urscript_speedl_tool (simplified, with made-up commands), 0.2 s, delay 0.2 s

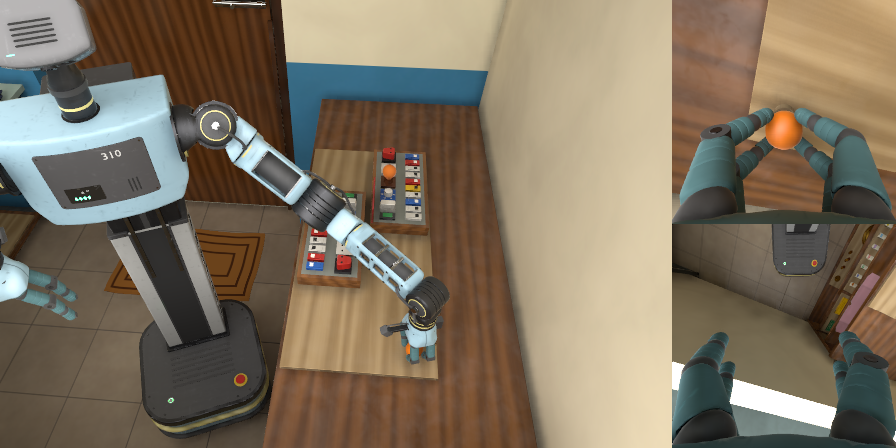R -505 705 411, 0 100 0, 95 0 30, 112, tips 19 -66 131, 19 66 131, -19 66 131, -19 -66 131. L 186 1072 535, 0 100 0, -19 0 98, 21, tips 19 18 130, 19 -18 130, -19 -18 130, -19 19 131. Base. Camera 1132, 0 76 65, 100 0 0

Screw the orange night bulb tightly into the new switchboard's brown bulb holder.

right: speedl(in_tool([0.000, 0.000, 0.000, 0.00, 0.00, 0.00]), a=5)
right: rq_move(0)
right: set_thumb([0.000, 0.000, 0.000])
right: set_index([0.000, 0.000, 0.000])
right: set_middle([0.000, 0.000, 0.000])
right: set_ring([0.000, 0.000, 0.000])
left: speedl(in_tool([0.007, 0.021, -0.117, 0.02, 0.00, -0.02]), a=5)
left: rq_move(242)
left: set_thumb([0.000, 0.000, 0.000])
left: set_index([0.000, 0.000, 0.000])
left: set_middle([0.000, 0.000, 0.000])
left: set_ring([0.000, 0.000, 0.000])
set_base([0.000, 0.000, 0.00])
